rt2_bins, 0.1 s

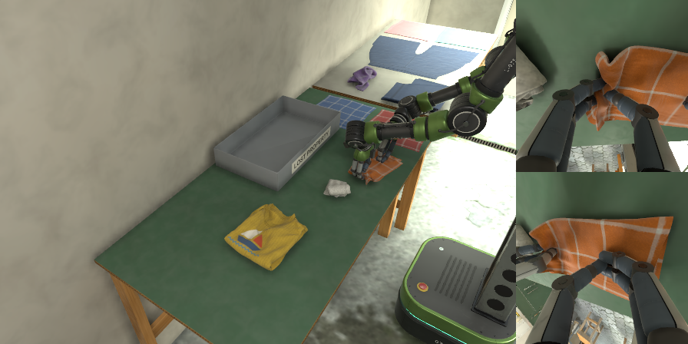R 458 84 20, 8 49 -87, -13 -86 -50, 0, tips 0 -1 144, 12 4 145, -12 3 146. L 480 223 17, 0 0 -100, -16 -99 0, 0, tips 0 9 145, 12 -4 147, -12 -4 147. Base. Camera 51 1399 1004, 49 -61 -62, -80 -60 -4

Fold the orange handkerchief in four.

0 128 128 128 128 128 128 255 128 128 128 128 128 128 128 128 128 127 127 128 128 128 128 255 128 128 128 128 128 128 128 128 128 128 128 128
